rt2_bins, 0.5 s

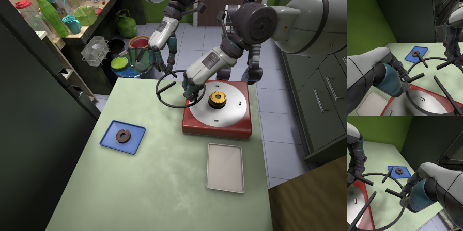R 624 -399 164, 18 7 -98, 69 -72 8, 1, tips 22 47 153, 30 68 155, 6 68 154. L 740 -283 165, -7 -18 -98, -70 71 -8, 1, tips 22 -47 153, 30 -68 154, 6 -68 154. Camera 1120 -258 602, -53 -16 -84, -15 98 -9

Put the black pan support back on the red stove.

0 141 209 128 129 129 128 255 128 128 128 128 128 128 128 128 128 140 209 128 129 130 126 255 128 128 128 128 128 128 128 128 128
